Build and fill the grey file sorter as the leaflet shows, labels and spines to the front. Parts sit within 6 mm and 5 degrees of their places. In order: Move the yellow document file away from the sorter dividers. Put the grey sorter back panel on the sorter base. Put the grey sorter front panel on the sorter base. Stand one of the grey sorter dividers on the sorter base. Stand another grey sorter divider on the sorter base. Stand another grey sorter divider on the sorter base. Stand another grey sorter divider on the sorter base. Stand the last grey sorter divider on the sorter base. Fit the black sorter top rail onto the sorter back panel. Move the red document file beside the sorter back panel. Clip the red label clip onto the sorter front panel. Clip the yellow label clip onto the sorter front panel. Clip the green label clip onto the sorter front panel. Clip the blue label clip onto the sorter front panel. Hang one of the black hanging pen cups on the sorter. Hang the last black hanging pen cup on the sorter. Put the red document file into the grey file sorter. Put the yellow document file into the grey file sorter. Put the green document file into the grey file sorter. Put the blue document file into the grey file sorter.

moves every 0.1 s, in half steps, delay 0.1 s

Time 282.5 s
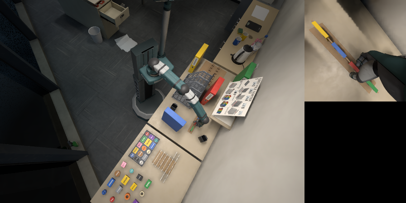C569 R623865336447580529570560462012t516543623i523569599m505572605e573762382

Rt502511495
hold
Rt502511495
Rt502510494
Rt502510494
hold
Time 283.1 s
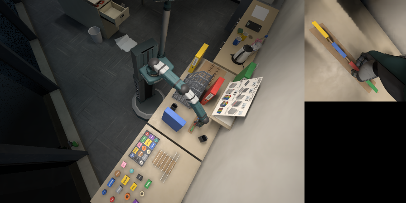C569 R623865336447580529570560462004t518552619i523570599m505572605e573762382

hold
hold
hold
R500490500t502508496
R500476500
R500464500
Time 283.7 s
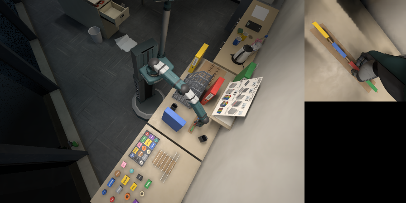C569 R623864336447580529570560462003t518553618i523571599m505573605e573761382

R498458500
R496448501500502500500
R489436504500506500500
R480422509502510500500
R473412515502514502500
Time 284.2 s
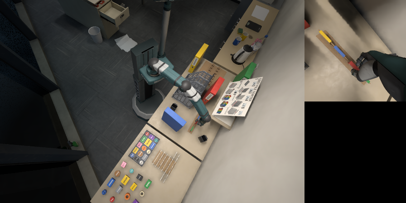C569 R622852336448580530569560460003t519553619i523571599m505573605e572747382

R467410522502516502500
R466410528502516502500
R465410534502516502500
R466414539502516502500
R465418544500514500500
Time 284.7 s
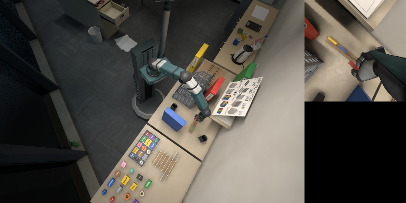C569 R613827344453579538562561450003t519553619i523571599m505573605e566720386

R466420553500514500500
R469424559498514500500
R470430566498512498500
R471438572498510498500
R473444578498508498500
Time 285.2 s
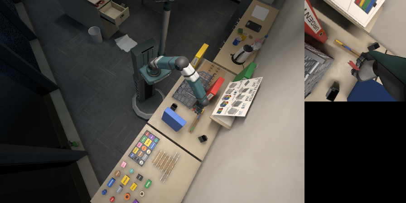C569 R605809358459581542557559443003t519553619i523571599m505573605e555697399

R477452583498506498500
R480458588497504495500
R483466592497500495500
R486472597499498496500
R490480598499496496500
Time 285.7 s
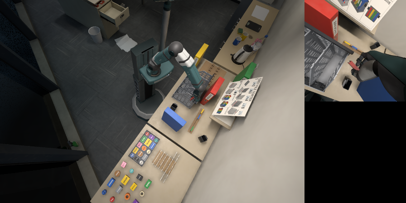C569 R599796380464584541557554438003t519553619i523571599m505573605e543682416

R494488601499494496500
R496494601499492496500
R500498602499490496500
R502502602501488496500
R505506605501486496500
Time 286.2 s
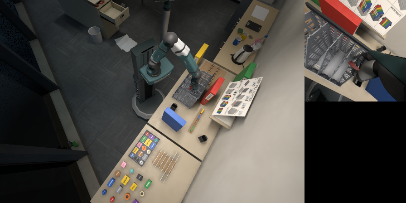C569 R597794409466586537564550442003t519553619i523571599m505573605e534676430

R508508603501486496500
R509512603502486498500
R513516604502484500500
R513522604502484500500
R516526603504486503500
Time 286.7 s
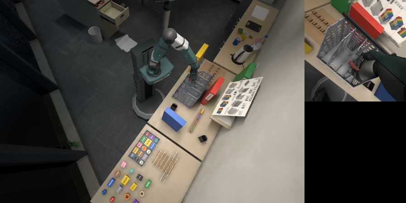C569 R599797435462587533573550453003t519553619i523571599m505573605e533675437

R516528601503490505500
R519536597503492505500
R520544593501492506500
R517558584501496508500
R517568574500498510500
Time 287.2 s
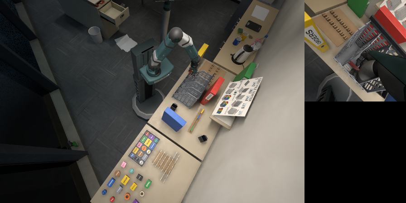C569 R603805457456584531574554460003t519553619i523571599m505573605e544679444

R514578557501500508500
R511582541499502506500
R507580526499502506500
R505576515499502504500
R502576509
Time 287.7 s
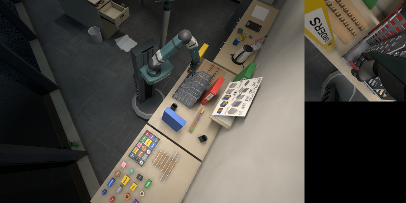C569 R606827471448580530569560460003t519553619i523571599m505573605e564691452

R501574504500502500500
R500560502
R500542502
R500522500
R500506500
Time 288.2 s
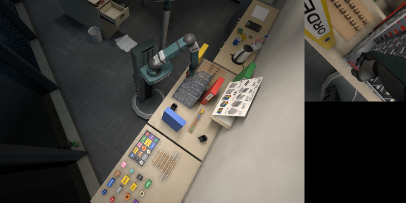C569 R606842472448580531569560459003t519553619i523571599m505573605e575702456

hold
hold
R498506498500502500500
R498514498500504500500
R500514498
R500512498
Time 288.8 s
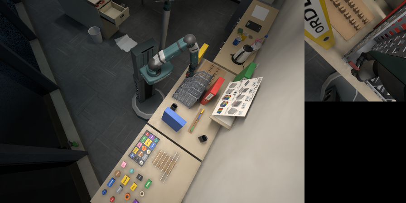C569 R606844472449580532568560458003t519553619i523571599m505573605e576704456

R500512500
R500510500
R500506500
hold
hold
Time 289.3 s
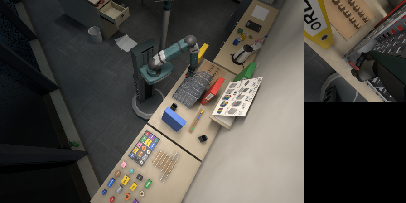C569 R606847472449580532568560458003t519553619i523571599m505573605e578706456

hold
R500510500
R500522500
R500528500
R500526500
R500516500
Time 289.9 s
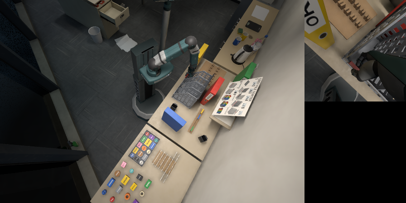C569 R606850472449580532568560458003t519553619i523571599m505573605e580709457

hold
hold
Rt498490504i500499500
Rt497489504
Rt497489504i500501500
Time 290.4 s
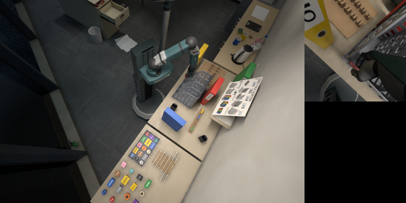C569 R606852472449580532568560458006t518550620i523570599m505572605e581711457

Rt498492503i500501500m500501500
Rt499498501
Rt500501500
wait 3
R502492498500502500500
R505480497
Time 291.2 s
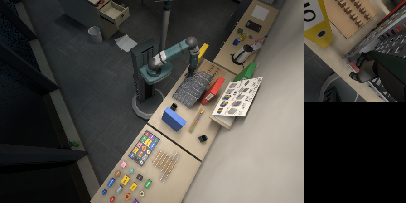C569 R606853472449580532568560458014t516543623i523571599m505573605e581711457

R503454496
R500428498500498500500
R497406495500492500500
R496394491500486498500
R501390486501486496500
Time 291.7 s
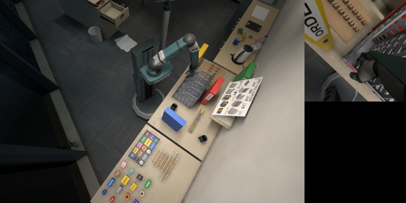C569 R607838471449580531569560459014t516543623i523571599m505573605e573700455

R505390483501488494500
R514392478501496494500
R521396473501506496500
R529400465501516494500
R533406455501522494500
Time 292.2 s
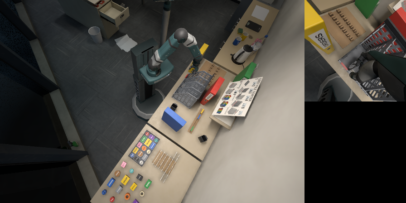C569 R609809466452583529574556463014t516543623i523571599m505573605e553684448

R533412441501524492500
R533418431501522492500
R533428423500522490500
R534438415500522488500
R535450409498520487500
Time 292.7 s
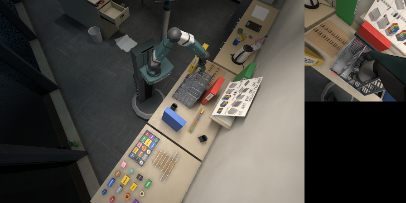C569 R618786450466586539570550449014t516543623i523571599m505573605e541677441

R535462401499518486500
R533478396497518485500
R532492392495516485500
R530508392494514487500
R530520392494512489500
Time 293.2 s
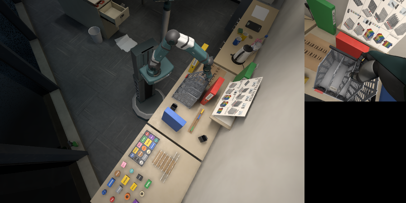C569 R628778425485590541565541436014t516543623i523571599m505573605e539677435

R527534395494510491500
R525544397493508493500
R520554400494506497500
R516564403494506499500
R513572409495502503500
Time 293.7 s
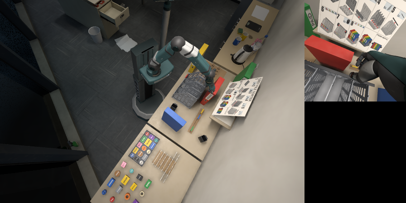C569 R636787398494592538562533428014t516543623i523571599m505573605e549682425

R505580416498498510500
R497590428501494516500
R488598441503490519500
R484602456505486519500
R479606470505484517500
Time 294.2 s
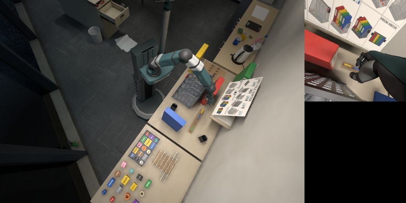C569 R636808378483591537560540430014t516543623i523571599m504573605e563696411

R479608482502484513500
R482610489501482508500
R496608489499476506500
R517602487497472504500
R544582484497470504500
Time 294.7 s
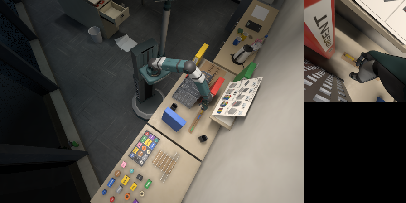C569 R632837373466587535565549442014t516543623i523571599m505573605e574715402

R560560481497468504500
R554542485498476502500
R536530490498486500500
R517514495
R504504499500498500500
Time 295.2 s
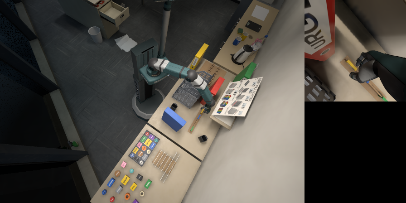C569 R643852369456586524575550458014t516543623i523571599m505573605e583737399

hold
hold
R504520499
R506540499498502498500
R504550499
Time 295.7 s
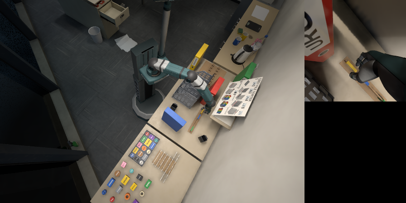C569 R644854368456586524576550458014t516543623i523571599m505573605e584739399

R502544498
R500536500
R498526500
R498514502500500500500
hold
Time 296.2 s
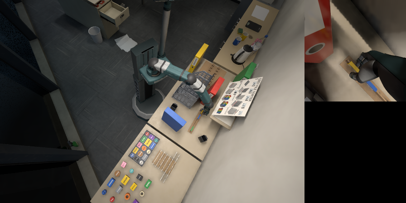C569 R644865368457587524576550458014t516543623i523571599m505573605e585748398

hold
hold
Rt502511495
hold
Rt502511495
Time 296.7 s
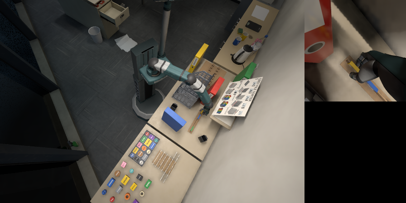C569 R644866368457587524576550458012t516545622i523571599m505573605e585749398

Rt502510494
Rt502510494
Ri500499500
hold
Rm500499500
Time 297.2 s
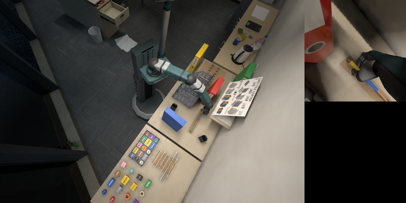C569 R644866368457587524576550458004t518554618i523572599m504574605e585748398

hold
hold
R498490500
R498476500
R498464502
R495456503
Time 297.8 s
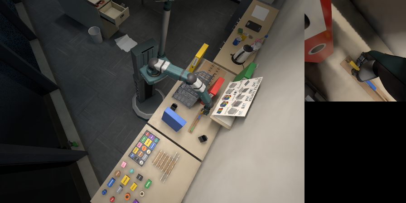C569 R644862368457587524576549458004t518554618i523572599m504574605e585746398

R491448506500502500500
R482440511502504502500
R470430517504508503500t502508495
R463420524504510503500
R464412530504512503500
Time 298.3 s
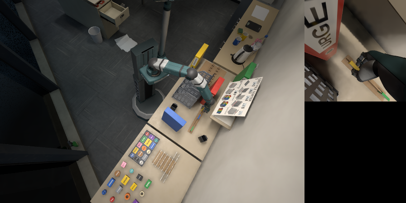C569 R639847371457586527574550455004t519554618i523572599m504574605e582731400

R470408533503512505500
R478406533505512505500
R484406534503512505500
R492404535504512503500
R497404536504512503500
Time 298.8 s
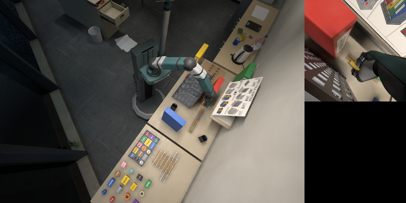C569 R633822381459585534567553448004t519554618i523572599m504574605e573709407

R503406537504510503500
R507410538502510502500
R511412541502510500500
R514414543502510500500
R516416548502508500500
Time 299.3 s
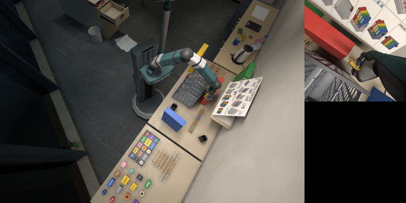C569 R635798391462584539562554443004t519554618i523572599m504574605e564695416

R519420552502508500500
R517426560502506500500
R513434572502506498500
R503450584
R489470592
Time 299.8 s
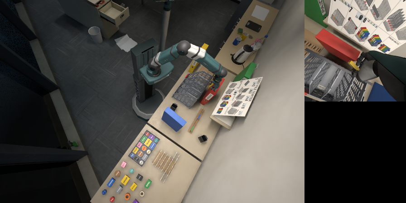C569 R639778407466584542559554440004t519554618i523572599m504574605e559688425

R473498591500498498500
R460520586500494498500
R449536578500492500500
R444548571500492500500
R442556563500490500500
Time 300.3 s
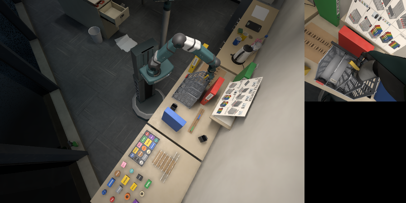C569 R629782430465584541562554443004t519554618i523572599m504574605e550682434

R441560556500490500500
R442564550500490500500
R442568548500490502500
R443572544500490502500
R444574541500488500500
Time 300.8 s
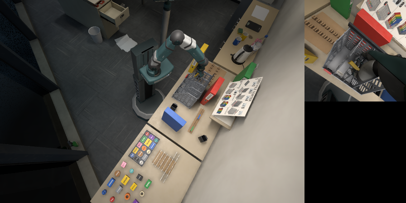C569 R614799444461584538567554449004t519554618i523572599m504574605e547680439

R444578537500488500500
R449580533500490502500
R456578529500492502500
R463574524500492500500
R468572519500492500500
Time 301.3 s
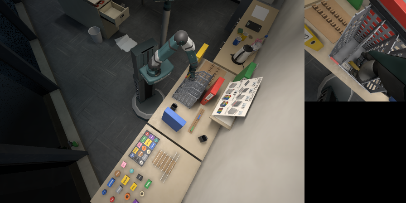C569 R600820453456583534571555456004t519554618i523572599m504574605e554684442

R473572513500494500500
R480572511500496500500
R486570508500496500500
R491560506
R493544503
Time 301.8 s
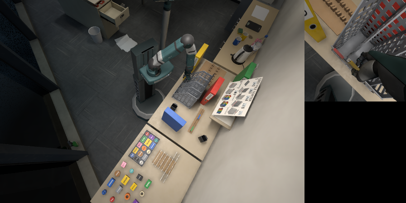C569 R595839456454583531573556459004t519554618i523572599m504574605e568694446

R496522499
hold
hold
hold
R500506498500498500500
R501512496
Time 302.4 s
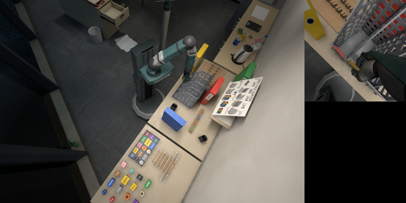C569 R594843456454583531573555459004t519554618i523572599m504574605e573698446

R501514496
R502512498
R502510500
R500510500
hold
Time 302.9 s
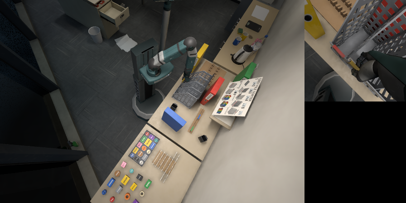C569 R594846456454583531573555460004t519554618i523572599m504574605e575701446

hold
hold
R498510500
R500522500
R500526500
